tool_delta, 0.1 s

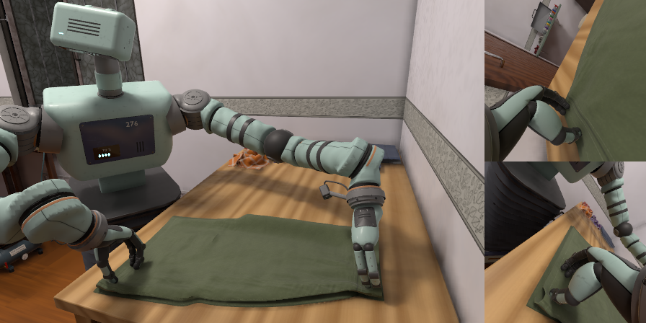R -236 363 483, 8 100 0, 43 -3 90, 35, tips 13 15 104, 18 65 105, 3 60 105. L 207 361 448, 21 97 -12, 35 4 94, 36, tips 13 -14 104, 18 -65 105, 4 -61 105. Base. Camera 1160, -1 31 95, 100 4 0

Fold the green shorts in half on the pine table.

R500497501500500500517t500487499i500509499m500507500 L500496501500500500514t500509500i500491500m500495500 B500500500
